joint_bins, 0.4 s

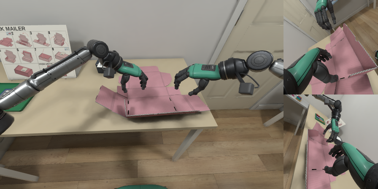R joints 68 78 -66 116 112 -43 -40, 468 -185 948, 13 23 -96, 44 86 27, 44, tips 15 18 124, 21 77 125, 4 77 125, -12 76 122, -28 77 109. L joints 70 34 -63 93 83 -67 -25, 518 16 910, 0 -1 -100, -26 97 -1, 65, tips 15 -7 124, 21 -86 126, 4 -87 125, -12 -87 122, -28 -89 109. Torso joints 240. Base. Head -2 41. Camera 140 -3 1289, 67 -2 -74, -3 -100 0

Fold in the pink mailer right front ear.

100 186 117 173 169 182 86 100 128 131 128 128 125 128 128 125 128 128 128 128 128 128 128 113 114 114 117 104 149 125 172 128 128 128 128 128 128 128 128 128 128 128 128 128 128 128 128 128 128 128 128 128
